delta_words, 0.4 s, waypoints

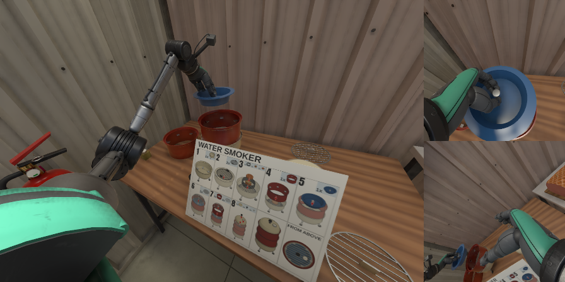R 316 45 187, -52 16 84, 85 18 50, 96, tips 15 -12 123, 21 106 124, 4 106 125, -13 107 122, -28 104 102. L -13 175 617, 39 92 1, 1 0 -100, 14, tips 15 -31 124, 23 -60 125, 6 -60 125, -10 -42 56, -22 -42 51. Base. Head 35 26. Camera 526, -6 56 83, 99 10 0

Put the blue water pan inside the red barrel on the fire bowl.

R right 0 L right 17 down 97 away 5 tipaway 1 cw 9 close 14t501480493i498510496m500509495r500500500l500500500 B500500500
